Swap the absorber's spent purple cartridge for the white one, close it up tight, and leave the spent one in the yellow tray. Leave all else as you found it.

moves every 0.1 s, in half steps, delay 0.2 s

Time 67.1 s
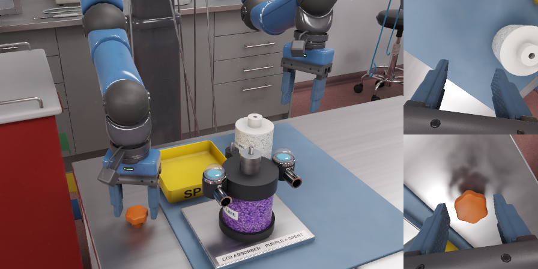C529 R469632409500600499400500509059e446563486 L554602462494599490422502563058e539569541

R549414501486492498500
R562422501482490497500
R573432500478488498500
R581442500476488497500
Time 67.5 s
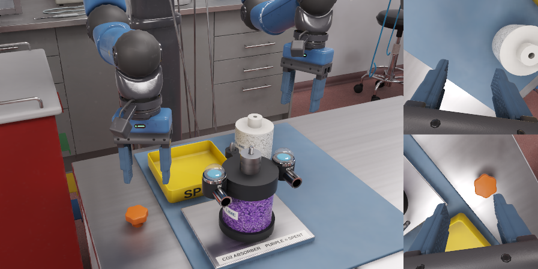C529 R477612409502600491400502505059e448565489 L554602462494599490422502563058e539569541

R589450502474486497500
R593458501471486498500
R595464502471486500500
R595466502471486500500
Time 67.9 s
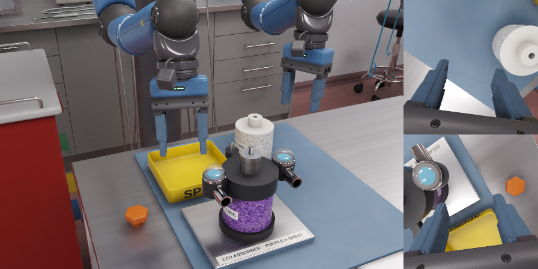C529 R495598410505596473400504494059e454565492 L554602462494599490422502563058e539569541

R582472502475488499500
R562480501481490501500
R539488501487494501500
R515494500
